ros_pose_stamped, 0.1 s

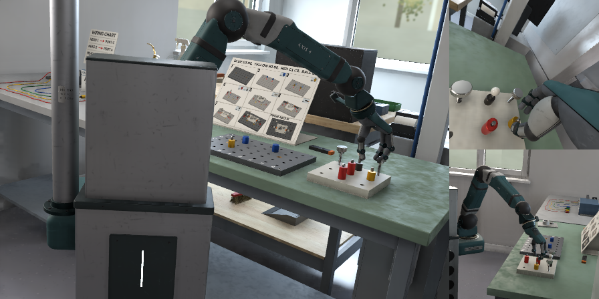R 188 -588 940, 5 1 -100, 11 -99 -1, 29, tips 15 25 124, 22 69 125, 4 69 125. Base. Camera -976 -55 1272, 96 -10 -28, -8 -99 9
pose: {position: {x: 0.1879, y: -0.5882, z: 0.9403}, orientation: {x: -0.998, y: -0.057, z: -0.026, w: 0.006}}
gripper: {position: 0.0291}
thumb: {thumb_x: 0.0152, thumb_y: 0.0246, thumb_z: 0.1240}
index: {index_x: 0.0216, index_y: 0.0685, index_z: 0.1253}
middle: {middle_x: 0.0038, middle_y: 0.0689, middle_z: 0.1247}
base: {forward: 0.0000, left: 0.0000, turn_left: 0.000}

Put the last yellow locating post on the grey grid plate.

pose: {position: {x: 0.1795, y: -0.5960, z: 0.9272}, orientation: {x: -0.998, y: -0.051, z: -0.024, w: 0.001}}
thumb: {thumb_x: 0.0151, thumb_y: 0.0247, thumb_z: 0.1240}
index: {index_x: 0.0216, index_y: 0.0684, index_z: 0.1253}
middle: {middle_x: 0.0038, middle_y: 0.0689, middle_z: 0.1248}
base: {forward: 0.0003, left: 0.0000, turn_left: 0.000}
